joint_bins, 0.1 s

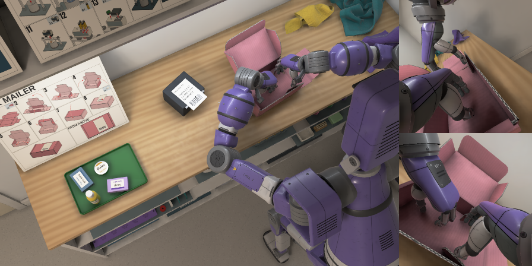R joints 123 40 -88 111 64 -79 66, 537 -82 50, -12 -1 -99, 99 12 -12, 63, tips 15 8 125, 21 86 125, 4 86 125, -12 87 121. L joints 92 26 -50 92 80 -82 -30, 533 16 17, 0 1 -100, -12 99 1, 37, tips 15 -21 125, 24 -73 125, 6 -73 125, -10 -40 66. Torso joints 329. Base. Camera 43 575 1367, 32 -18 -93, -47 -89 1

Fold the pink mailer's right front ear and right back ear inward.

128 127 128 126 132 126 127 172 128 128 128 128 128 128 128 128 128 128 128 128 128 128 128 128 128 128 128 106 128 128 127 128 128 128 128 128 128 128 128 128 128 128 128 128
